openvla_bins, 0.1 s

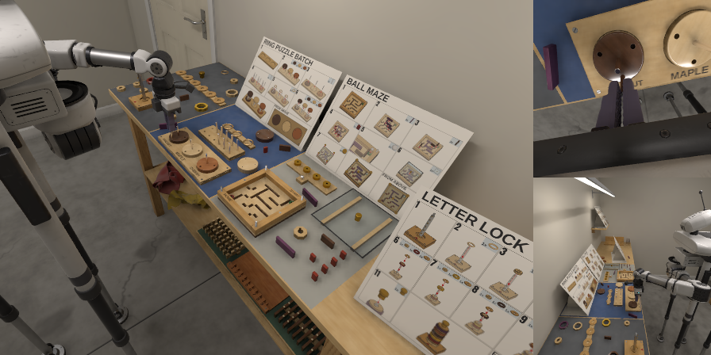R -335 -179 1129, -4 75 66, 62 53 -57, 5. Base. Camera 696, 4 -75 -66

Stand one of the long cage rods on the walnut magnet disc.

128 128 128 128 128 128 46 128 128 128
